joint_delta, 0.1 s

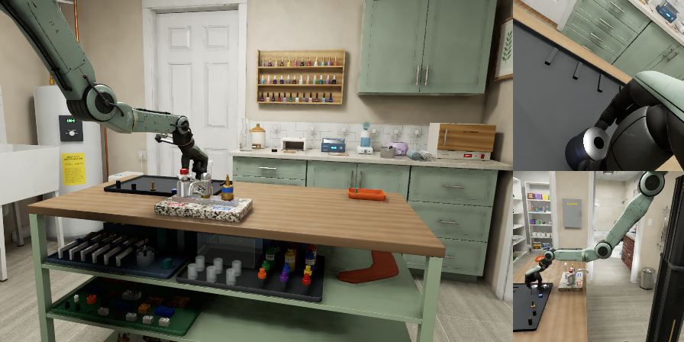R joints 2 26 60 2 -49 -4, 752 0 869, 0 0 -100, 100 1 0, 27, tips 20 24 149, 20 86 150, 8 54 76, -13 51 68. Torso joints 796. Base. Camera -340 -804 1143, 89 42 -17, 43 -90 2

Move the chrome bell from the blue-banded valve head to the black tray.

R499500500496500507501t500499500i500501500m500500500r500500500 B500500500
